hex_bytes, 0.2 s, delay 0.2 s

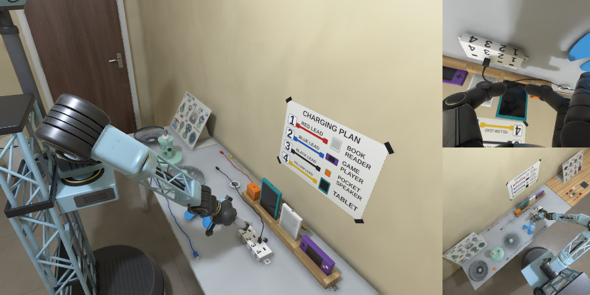R 89 827 786, 54 75 39, -67 10 74, 35, tips 0 -31 156, 30 123 158, 0 27 160, -30 124 157. Base. Camera 940, 1 52 86, 100 -2 0

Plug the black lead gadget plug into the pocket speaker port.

6A89738867478D267ACF48007ED80580080080080081080D800800800800800800
